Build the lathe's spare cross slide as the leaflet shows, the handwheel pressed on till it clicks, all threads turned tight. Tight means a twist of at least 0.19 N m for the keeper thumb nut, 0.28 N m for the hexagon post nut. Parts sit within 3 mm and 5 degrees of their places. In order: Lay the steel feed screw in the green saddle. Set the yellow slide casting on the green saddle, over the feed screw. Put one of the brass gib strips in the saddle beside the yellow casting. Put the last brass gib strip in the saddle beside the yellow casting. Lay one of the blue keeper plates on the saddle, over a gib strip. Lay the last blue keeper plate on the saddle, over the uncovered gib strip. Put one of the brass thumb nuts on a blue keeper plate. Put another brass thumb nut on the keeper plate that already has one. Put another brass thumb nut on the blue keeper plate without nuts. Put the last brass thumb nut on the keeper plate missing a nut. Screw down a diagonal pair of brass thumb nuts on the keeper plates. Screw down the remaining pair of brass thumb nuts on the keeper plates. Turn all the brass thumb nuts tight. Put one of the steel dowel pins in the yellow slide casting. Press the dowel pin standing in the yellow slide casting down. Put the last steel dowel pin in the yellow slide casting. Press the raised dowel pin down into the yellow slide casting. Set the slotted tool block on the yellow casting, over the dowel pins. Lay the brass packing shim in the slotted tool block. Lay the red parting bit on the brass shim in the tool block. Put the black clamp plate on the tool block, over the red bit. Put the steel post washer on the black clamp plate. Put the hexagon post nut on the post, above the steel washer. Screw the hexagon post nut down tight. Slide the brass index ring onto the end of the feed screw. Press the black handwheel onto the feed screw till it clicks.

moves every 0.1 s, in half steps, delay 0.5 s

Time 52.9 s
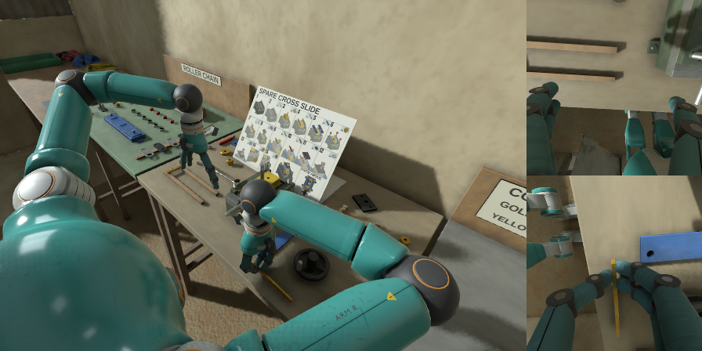C537 R498644352501600501573498568000t500492645i512508646m488508646e555587303 L451621414500600501573500432126t500575645i512427647m488426647e377562423

R523428597518574494500e451456545
R524434601521576495500
R523448604524578495500
R525466606526580496500
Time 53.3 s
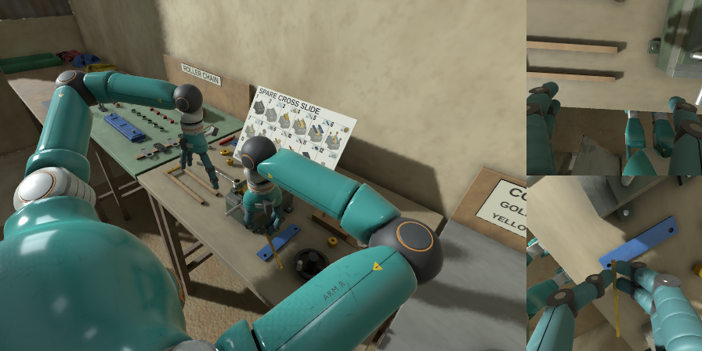C537 R503627370509599506596490525000t500492645i512508646m488508646e548575312 L451621414500600501573500432126t500575645i512427647m488426647e378562424

R522504585522564496500
R514546549513534498500
R507554520507514500500
R504530505
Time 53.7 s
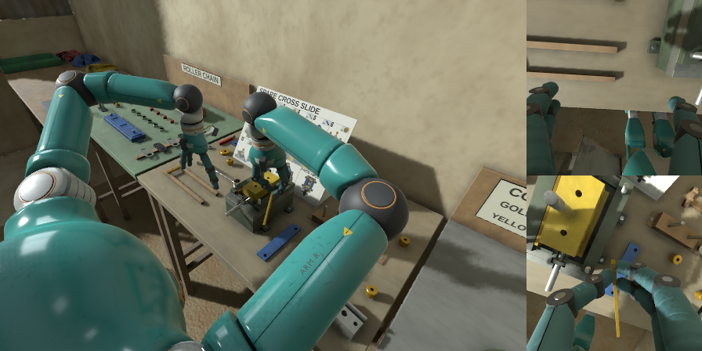C537 R507613389516598510596487475000t500492645i512508646m488508646e537566323 L451621414500600501573500432126t500575645i512427647m488426647e378563424

hold
hold
hold
R499506498497500502500
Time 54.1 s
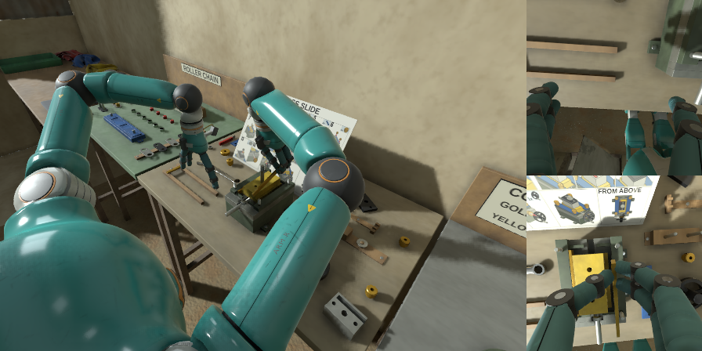C537 R512609408525596515570493429000t500492645i512508646m488508646e527567332 L451621414500600501573500432126t500575645i512427647m488426647e377563424

R497514500492500503500
R498516501
R498512501498500501500
R500508500
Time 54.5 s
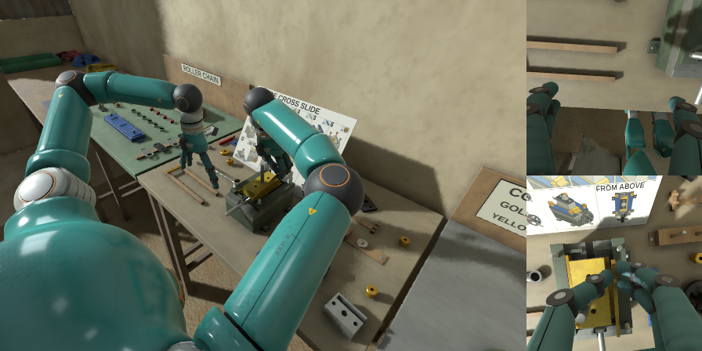C537 R513615410526595516568494427000t500492645i512508646m488508646e527569332 L451621414500600501573500432126t500575645i512427647m488426647e377563424

R500506500
R502504499500496500500
R502502499500492500500
R500498500500492500500t500519490m500484492
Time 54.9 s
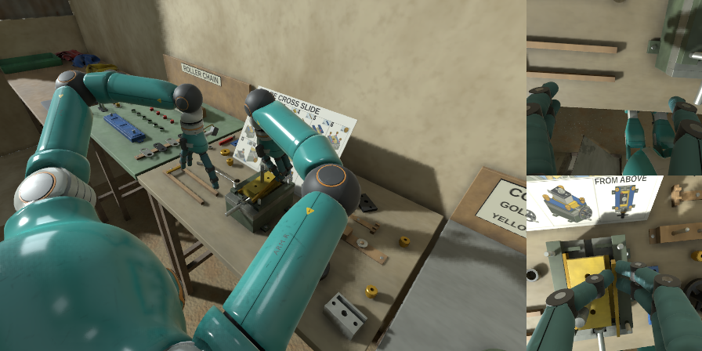C537 R512618410525596513568493427000t500492645i512508646m488508646e526570334 L451621414500600501573500432126t500575645i512427647m488426647e377563424

R501498502500494500500
R504500505
R506500505
R506502505
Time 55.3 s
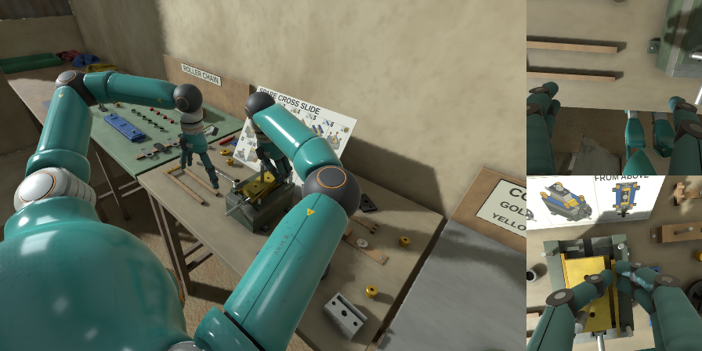C537 R512619410524596513568493427000t500492645i512508646m488508646e527571333 L451621414500600501573500432126t500575645i512427647m488426647e377563424

R506502505
R502504503
R500506500
R500508500500502500500
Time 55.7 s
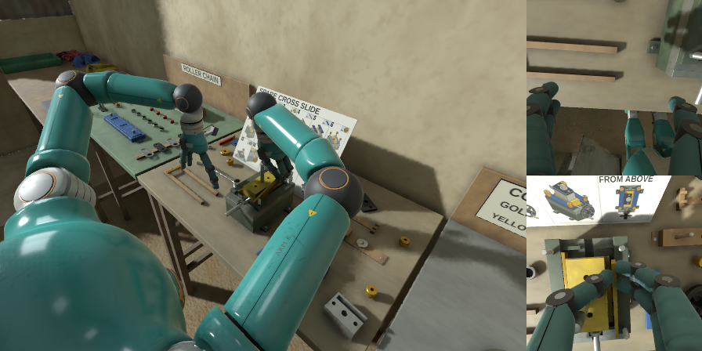C537 R513619410524596515572493431000t500492645i512508646m488508646e527571333 L451621414500600501573500432126t500575645i512427647m488426647e377563424

R500508500
hold
hold
R500500500
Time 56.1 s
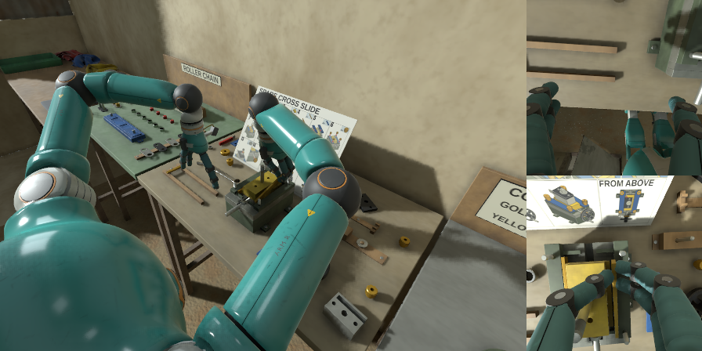C537 R514619411524596515572493431000t500492645i512508646m488508646e527571334 L451621414500600501573500432126t500575645i512427647m488426647e377563424

hold
Rt500514493i500488494m500488494
Rt500505498i500496498m500496498
Rt500499500i500501500m500501500
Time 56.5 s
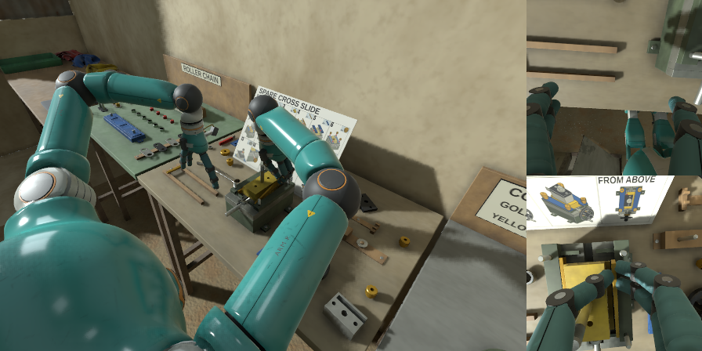C537 R514621411524596514571493430000t500492645i512508646m488508646e527572334 L451621414500600501573500432126t500575645i512427647m488426647e377563424

Rt500498500i500502500m500502500
Rt500497500i500503500m500503500
Rt500497500i500503500m500503500
hold
Rt500498500i500502500m500502500
hold
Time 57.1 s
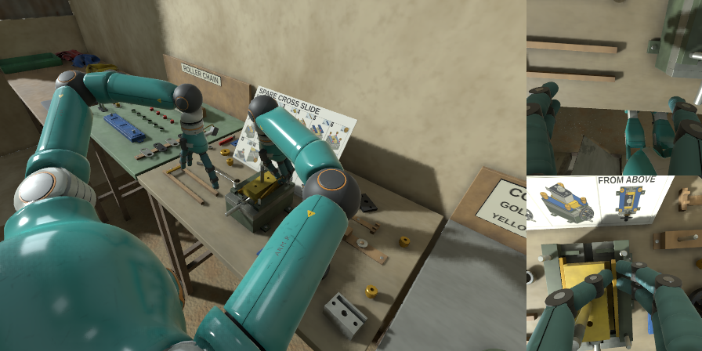C537 R514621411524596514571493430003t500490645i512509646m488510646e527572334 L451621414500600501573500432126t500575645i512427647m488426647e377563424

Rt500499500i500501500m500501500
Rt500499500
hold
hold
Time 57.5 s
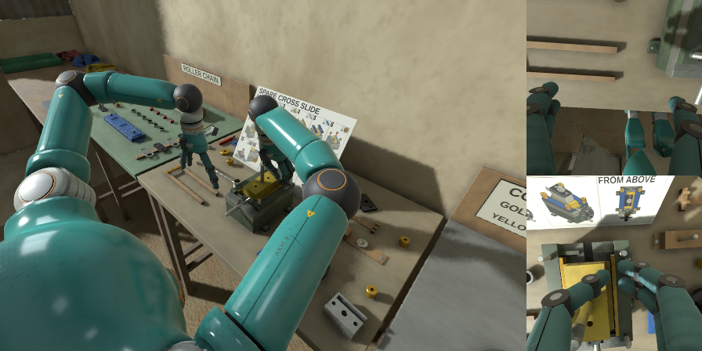C537 R514621411524596514571493430009t500487646i512512646m488512646e527572334 L451621414500600501573500432126t500575645i512427647m488426647e377563424

R514480485498500501500 L528494484t500491500i500508500m500509500
R533462467498500504500 L559488469t500488500i500512500m500512500
R558472443496500508500 L587484457t500489500i500511500m500511500
R574496424494500509500 L600484450t500491499i500511499m500510499e610474495
R581508414493500510500 L605484447t500493500i500511500m500511500e615474486
R581510414493500510500 L603486445t500494500i500511500m500511500e615482478
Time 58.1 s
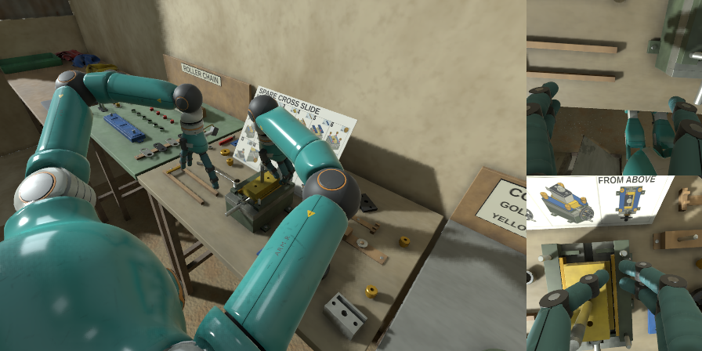C537 R514621411524596514571493430011t500485646i512513646m488513646e527572334 L452621413500600500573500432126t500575645i512427647m488426647e377563424

R579510415493500510500 L603490445t500494500i500512500m500512500e612488471
R581510414494500512500 L606496445t500493500i500512496m500511497e613494462
R584508415495500511500 L606500445500502500500t500492500i500512492m500511493e609500456
R582508416494500509500 L606502445t500492500i500513485m500512486e604506449
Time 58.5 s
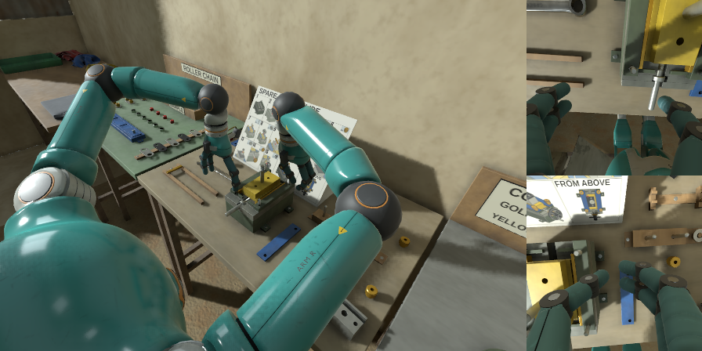C537 R528617397518598511571494430011t500485646i512513646m488513646e538570323 L471617404500600500573500432101t500560646i512442647m488442647e397558424

R581510414493500510500 L605508447t500491497i500511488m500512487e599512443
R579508418493500510500 L596522452t500491493i500509492m500510491e589520443
R567508429493500507500 L561562471t500491490i500503497m500503496e557532469
R552506445495500506500 L522596489t500488487i500502499m500502499
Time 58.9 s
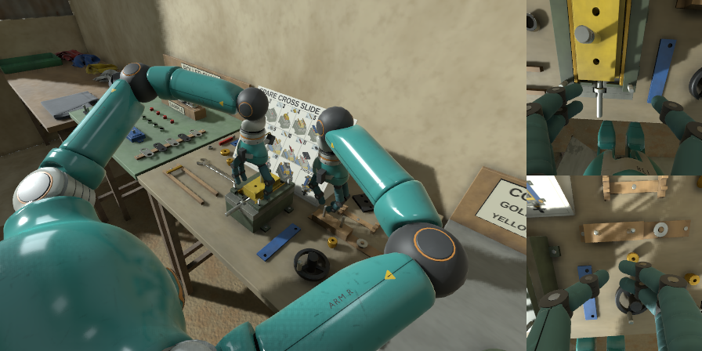C537 R546619378510599507572497430011t500485646i512513646m488513646e552573305 L495615392500600500573500431079t500553646i512457645m488456645e422555418

R527502473 L503598500500500497500t500489490m500502500
R509500491 L500578503t500494498i500502500m500502500
L498542501t500500504i500505498m500506498
R500500500 L497514500t500504502i500501500m500501500
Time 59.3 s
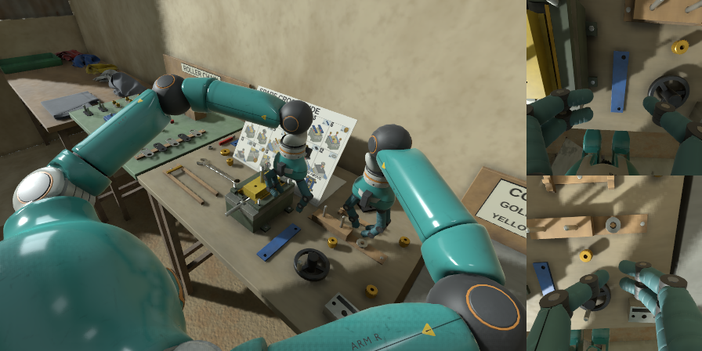C537 R563621360503600502572499431011t500485646i512513646m488513646e558575287 L517619381499600500572500431053t500541641i512471631m488470631e445558406

Lt500500496i500499500
L500500500t500498496
L500504500t500497497
L500528500t500498499m500499500
